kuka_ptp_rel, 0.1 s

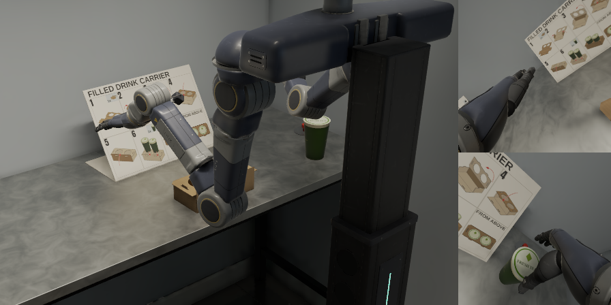R joints 3 54 21 48 2 -56 -26, 738 -293 1018, 17 1 -98, 98 5 17, 96, tips 15 -12 123, 21 106 124, 4 107 125, -13 106 122, -28 103 103. L joints 7 17 4 113 5 -83 -7, 511 255 1057, 18 1 -98, -98 -5 -18, 28, tips 56 -104 74, 27 -143 97, 4 -150 106, -17 -145 97, -40 -123 86. Torso joints 706. Base. Camera -811 948 1727, 71 -56 -42, -62 -79 -1

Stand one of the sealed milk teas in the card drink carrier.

R: PTP_REL {A1 0.12, A2 0.15, A3 -0.01, A4 -0.36, A5 0.04, A6 0.16, A7 -0.08}
L: PTP_REL {A1 -0.03, A2 0.03, A3 -0.02, A4 -0.05, A5 -0.04, A6 0.01, A7 0.03}
